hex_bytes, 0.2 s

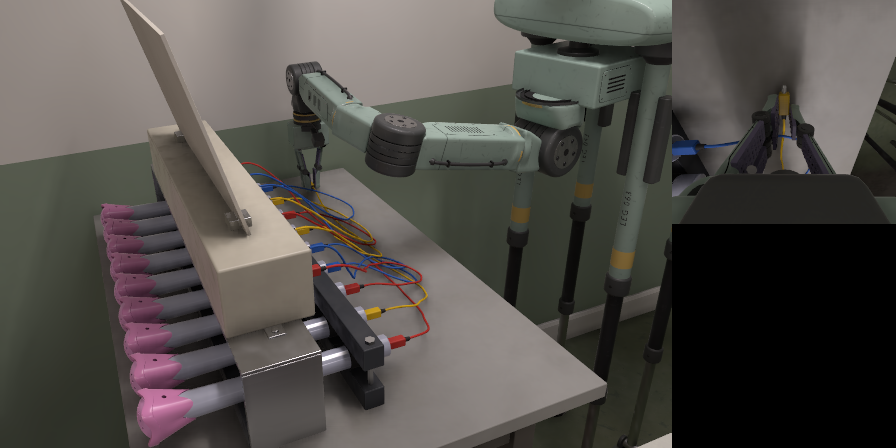R -81 566 1360, 0 100 0, 94 0 35, 12. Base. Camera 600, -2 45 89, 100 4 0

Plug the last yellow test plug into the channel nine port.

7D17FF6CB8008046A2FFB800800800
